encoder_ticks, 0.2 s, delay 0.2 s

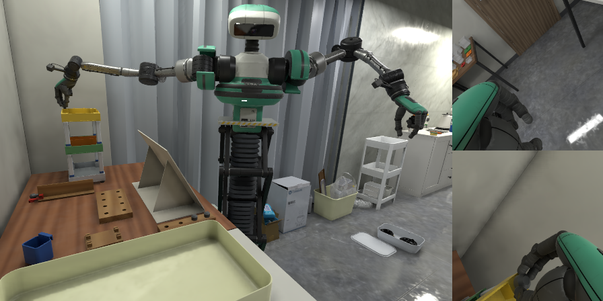R joints 109 117 -88 45 -137 71 -132, -64 -916 364, -2 -1 -100, -48 -87 2, 14, tips 15 31 124, 23 60 125, 6 61 125, -10 43 56, -22 42 51. L joints 37 123 -59 119 80 -32 43, 340 534 345, 0 -1 -100, -91 -40 0, 11, tips 15 -28 124, 16 -65 125, 6 -43 74, -10 -41 66, -21 -39 60. Torso joints 414. Base. Camera 1199 -126 479, -97 2 -25, 1 100 4
3285,3379,1049,2560,485,2859,550,14,15,31,124,23,60,125,6,61,125,-10,43,56,-22,42,51,2468,3449,1379,3405,2953,1687,2539,11,15,-28,124,16,-65,125,6,-43,74,-10,-41,66,-21,-39,60,414,0,0,2048

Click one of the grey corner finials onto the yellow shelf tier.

3308,3371,993,2531,501,2823,559,0,19,62,111,20,43,118,5,46,118,-11,43,56,-21,41,51,2469,3451,1382,3412,2946,1682,2548,12,15,-28,124,15,-65,125,6,-44,74,-10,-41,66,-21,-39,60,414,0,0,2048
